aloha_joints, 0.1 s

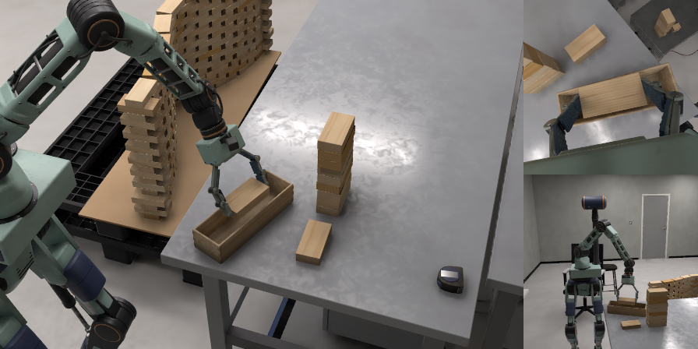R joints -39 44 12 106 -66 38 124, 469 318 96, 44 -16 -88, -35 -94 -1, 119. Torso joints 381. Camera 971 -830 1306, -27 69 -67, 94 35 -3
[-0.685, 0.774, 0.216, 1.849, -1.146, 0.667, 2.170, 0.86, 0.381]

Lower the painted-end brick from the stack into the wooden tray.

[-0.700, 0.804, 0.199, 1.841, -1.166, 0.652, 2.199, 0.78, 0.381]
